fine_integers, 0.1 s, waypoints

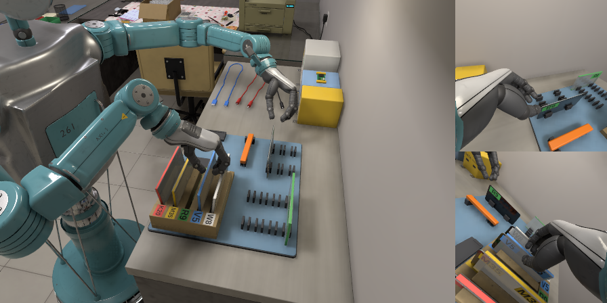R 549 -66 99, 10 4 -99, 98 19 11, 15, tips 15 35 122, 22 64 123, 6 65 121. L 659 200 95, 2 -71 -71, -100 -6 4, 16, tips 14 -32 124, 21 -62 125, 4 -62 125. Base. Camera 751 -537 586, -24 72 -65, 95 31 0
54915,-6575,9866,19639,23810,1471,1460,1487,3463,12246,2234,6364,12304,645,6482,12126,65922,19988,9520,18241,-16806,7145,1558,1402,-3163,12422,2150,-6200,12503,396,-6243,12520,0,0,0

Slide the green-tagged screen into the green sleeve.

54914,-6575,10566,19632,23772,1514,1908,1480,3120,12446,2134,6564,12504,445,6282,12526,65931,19990,9520,18236,-16801,7150,1500,1413,-3140,12427,2196,-6248,12505,394,-6238,12523,3,19,-1
